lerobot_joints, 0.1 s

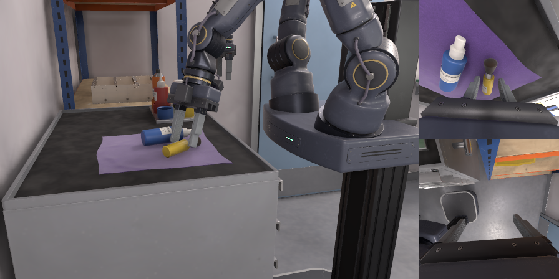R joints -13 -16 -52 123 -34 59 -24, 211 -441 1053, 0 0 -100, 0 -100 0, 110. L joints -36 39 -26 110 -40 32 -96, 487 159 988, 29 22 -93, -60 80 0, 42. Torso joints 592. Base. Camera 625 897 1216, -25 -92 -29, -97 26 0
{"right_j1.pos": -13.1, "right_j2.pos": -16.5, "right_j3.pos": -52.5, "right_j4.pos": 122.7, "right_j5.pos": -33.8, "right_j6.pos": 58.5, "right_j7.pos": -23.9, "right_grip.pos": 100, "left_j1.pos": -36.4, "left_j2.pos": 38.5, "left_j3.pos": -26.2, "left_j4.pos": 109.6, "left_j5.pos": -40.2, "left_j6.pos": 32.4, "left_j7.pos": -95.7, "left_grip.pos": 38, "t1.pos": 591.7, "forward.pos": 0.0, "left.pos": 0.0, "turn_left.pos": 0.0}

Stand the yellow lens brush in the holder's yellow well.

{"right_j1.pos": -13.1, "right_j2.pos": -16.5, "right_j3.pos": -52.5, "right_j4.pos": 122.7, "right_j5.pos": -33.8, "right_j6.pos": 58.5, "right_j7.pos": -23.9, "right_grip.pos": 100, "left_j1.pos": -36.3, "left_j2.pos": 39.7, "left_j3.pos": -26.5, "left_j4.pos": 109.9, "left_j5.pos": -40.7, "left_j6.pos": 31.0, "left_j7.pos": -94.7, "left_grip.pos": 38, "t1.pos": 591.8, "forward.pos": -0.1, "left.pos": 0.1, "turn_left.pos": 0.0}
